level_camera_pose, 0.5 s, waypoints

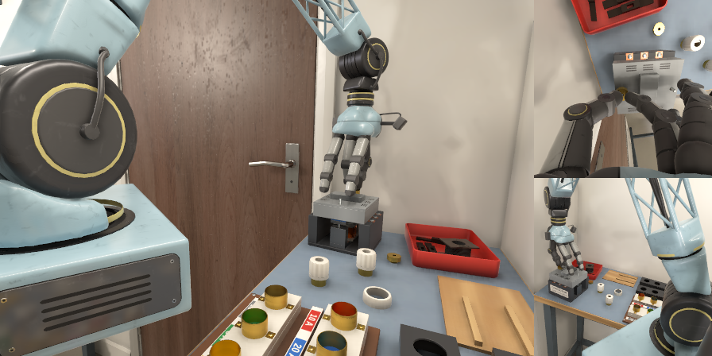R 212 125 696, -2 100 -2, -63 -3 -78, 2, tips 0 -13 176, 30 97 175, 0 13 179, -30 96 176. Camera 264, 0 17 99, 100 0 0
R553531424498600498437497422002t500500500i500500500m500500500r500500500

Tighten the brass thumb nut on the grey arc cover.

R553532424498600498422497438028t500485501i500527482m500512500r500527483
